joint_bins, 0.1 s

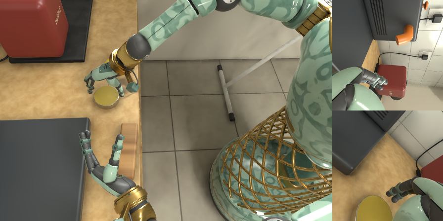R joints 108 6 25 56 -70 -31 62, 578 -154 39, 0 0 -100, 98 -22 0, 75, tips 12 -3 104, 18 85 105, 3 85 105. L joints 84 23 50 46 66 -59 2, 558 58 175, 3 -81 59, -78 35 52, 81, tips 13 10 103, 18 -89 104, 3 -90 105. Torso joints 347. Camera 473 274 614, -9 -53 -85, -100 7 6

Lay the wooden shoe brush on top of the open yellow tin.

136 127 130 135 129 126 126 255 128 128 128 128 128 128 128 128 128 128 128 128 128 128 128 128 255 128 128 128 128 128 128 128 128 128 128
